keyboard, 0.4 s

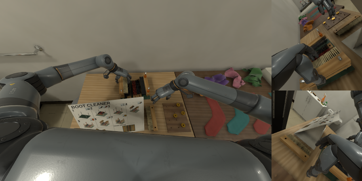R 170 581 261, 1 100 0, -98 1 -20, 84, tips 17 -3 124, 28 97 125, 6 97 125, -13 40 66. L -99 589 420, -9 100 -2, -99 -9 -14, 66, tips 17 -3 124, 27 -86 125, 6 -86 125, -14 -43 56. Base. Head 4 60. Camera 741, 0 87 50, 100 0 0

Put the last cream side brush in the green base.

R> a32 f50 s56 e5 z2 L> a68 r45 w8 i1 q9 l2 z16 thumb 0 5 0 index 1 -7 0 middle 0 -7 0 ring 0 2 7
